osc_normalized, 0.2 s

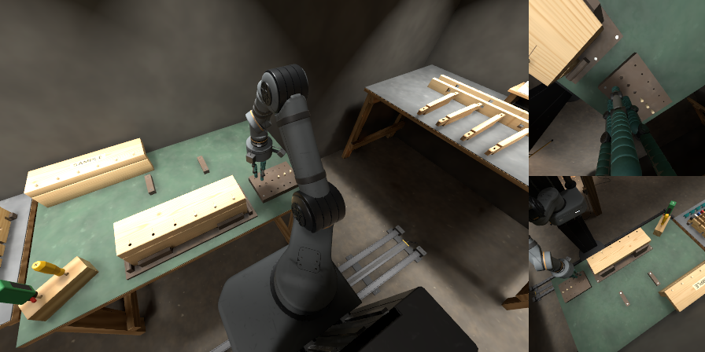R 525 -130 144, -1 0 -100, 100 1 -1, 20. Base. Camera 6 132 866, 55 -30 -78, -48 -88 0

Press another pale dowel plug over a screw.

[0.049, -0.266, -0.118, 0.000, 0.000, 0.000, 0.68, 0.000, 0.000, 0.000]
